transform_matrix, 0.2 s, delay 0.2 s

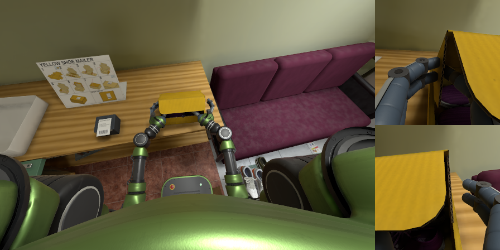R 577 -123 156, 99 10 -2, 10 -100 -1, 73, tips 0 -45 145, 12 45 146, -12 45 147. L 581 129 159, 100 -4 0, -4 -100 1, 0, tips 0 11 144, 12 -3 145, -12 -5 142. Base. Camera 122 -5 775, 45 -4 -89, -8 -100 0
right matrix: 0.024 0.098 0.995 0.577 -0.003 -0.995 0.098 -0.123 1.000 -0.006 -0.024 0.156; gripper: 0.073; thumb: 0.000 -0.045 0.145; index: 0.012 0.045 0.146; middle: -0.012 0.045 0.147
left matrix: 0.002 -0.037 0.999 0.581 0.008 -0.999 -0.037 0.129 1.000 0.008 -0.002 0.159; gripper: 0.000; thumb: 0.000 0.011 0.144; index: 0.012 -0.003 0.145; middle: -0.012 -0.005 0.142
base: 0.000 0.000 0.000

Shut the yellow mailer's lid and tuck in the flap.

right matrix: 0.212 -0.031 0.977 0.538 -0.007 -1.000 -0.030 -0.158 0.977 0.000 -0.212 0.162; index: 0.012 0.044 0.147
left matrix: 0.007 -0.039 0.999 0.581 0.004 -0.999 -0.039 0.128 1.000 0.005 -0.007 0.158; thumb: 0.000 0.000 0.139; index: 0.012 0.018 0.132; middle: -0.012 0.000 0.140
